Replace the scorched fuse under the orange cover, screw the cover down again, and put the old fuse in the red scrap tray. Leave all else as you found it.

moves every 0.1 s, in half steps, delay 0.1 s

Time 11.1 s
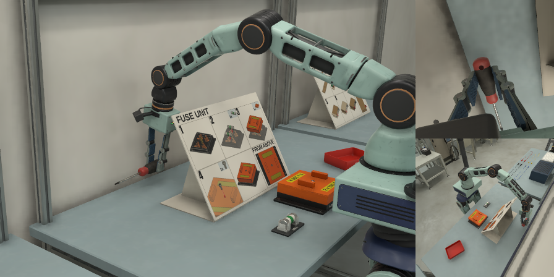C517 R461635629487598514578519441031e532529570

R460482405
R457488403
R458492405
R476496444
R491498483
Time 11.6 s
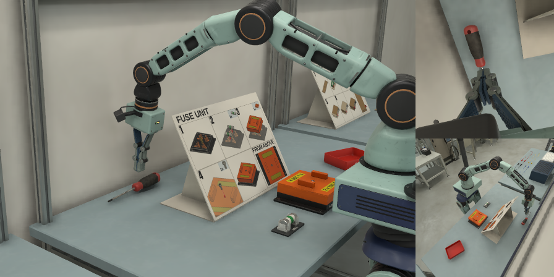C517 R451630604488598514578518441000e528523554

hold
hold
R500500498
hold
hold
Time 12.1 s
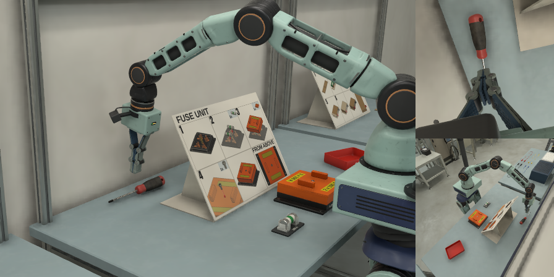C517 R450630602488598514579518441000e528523553

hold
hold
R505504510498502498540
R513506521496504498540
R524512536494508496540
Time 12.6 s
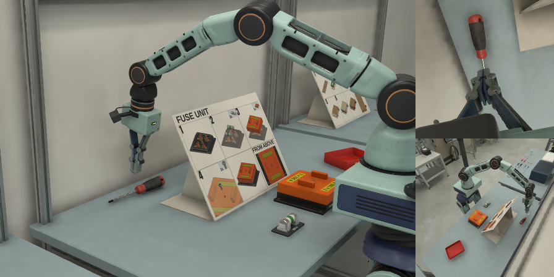C517 R451630603488598513578517440000e528524554

R531514544490512493540
R533518550488512493500
R531518550490512495500
R525514538492510495500
R516506523496506498500
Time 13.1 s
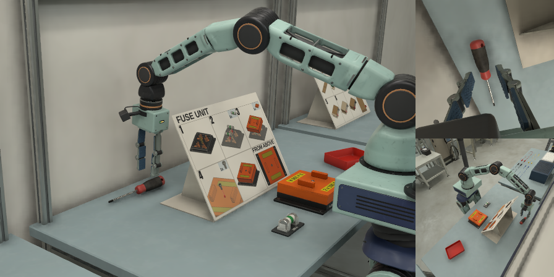C517 R458634615495600506573508432048e529530564

R509504513498502498500
hold
hold
hold
R498508500
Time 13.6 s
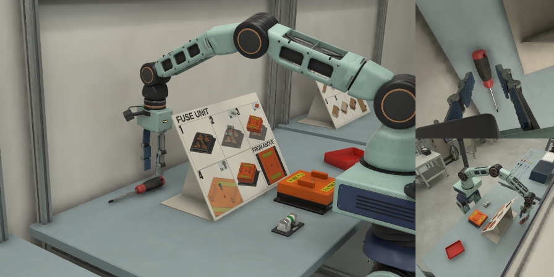C517 R461635618496600503571505430048e529533567

R496518502502498500500
R494532504502498498500
R496540504
R498540504
R498536502
